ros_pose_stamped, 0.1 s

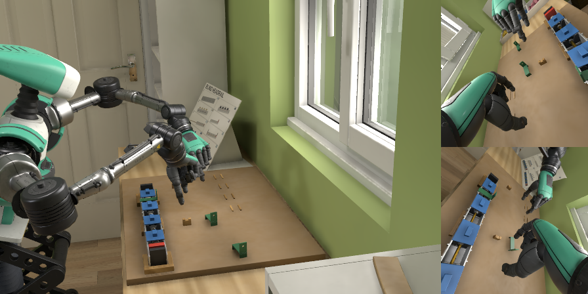R 523 -204 138, 16 -4 -99, 26 97 0, 41, tips 15 9 125, 15 85 126, 6 44 74, -10 40 66, -21 39 59. L 591 6 111, 17 -9 -98, -29 95 -14, 42, tips 15 -8 124, 15 -86 126, 6 -43 74, -10 -40 66, -21 -39 59. Base. Camera 387 -1554 686, 17 94 -30, 98 -19 -4
right_pose: {position: {x: 0.5232, y: -0.2044, z: 0.1381}, orientation: {x: 0.131, y: 0.988, z: -0.009, w: 0.080}}
right_gripper: {position: 0.0408}
right_thumb: {thumb_x: 0.0151, thumb_y: 0.0086, thumb_z: 0.1245}
right_index: {index_x: 0.0147, index_y: 0.0849, index_z: 0.1256}
right_middle: {middle_x: 0.0061, middle_y: 0.0439, middle_z: 0.0738}
right_ring: {ring_x: -0.0098, ring_y: 0.0404, ring_z: 0.0660}
right_little: {little_x: -0.0214, little_y: 0.0394, little_z: 0.0593}
left_pose: {position: {x: 0.5906, y: 0.0060, z: 0.1110}, orientation: {x: -0.151, y: 0.984, z: -0.057, w: 0.076}}
left_gripper: {position: 0.0415}
left_thumb: {thumb_x: 0.0148, thumb_y: -0.0080, thumb_z: 0.1245}
left_index: {index_x: 0.0154, index_y: -0.0856, index_z: 0.1256}
left_middle: {middle_x: 0.0062, middle_y: -0.0434, middle_z: 0.0739}
left_ring: {ring_x: -0.0102, ring_y: -0.0400, ring_z: 0.0661}
left_little: {little_x: -0.0212, little_y: -0.0394, little_z: 0.0591}
base: {forward: 0.0000, left: 0.0000, turn_left: 0.000}

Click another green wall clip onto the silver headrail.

right_pose: {position: {x: 0.5231, y: -0.2045, z: 0.1389}, orientation: {x: 0.131, y: 0.988, z: -0.009, w: 0.081}}
right_gripper: {position: 0.0406}
right_thumb: {thumb_x: 0.0151, thumb_y: 0.0090, thumb_z: 0.1245}
right_index: {index_x: 0.0148, index_y: 0.0851, index_z: 0.1256}
right_middle: {middle_x: 0.0061, middle_y: 0.0440, middle_z: 0.0734}
right_ring: {ring_x: -0.0099, ring_y: 0.0406, ring_z: 0.0656}
right_little: {little_x: -0.0210, little_y: 0.0394, little_z: 0.0594}
left_pose: {position: {x: 0.6018, y: 0.0083, z: 0.0935}, orientation: {x: -0.095, y: 0.990, z: -0.063, w: 0.079}}
left_gripper: {position: 0.0418}
left_thumb: {thumb_x: 0.0153, thumb_y: -0.0074, thumb_z: 0.1245}
left_middle: {middle_x: 0.0062, middle_y: -0.0432, middle_z: 0.0741}
left_ring: {ring_x: -0.0103, ring_y: -0.0402, ring_z: 0.0656}
left_little: {little_x: -0.0215, little_y: -0.0394, little_z: 0.0584}
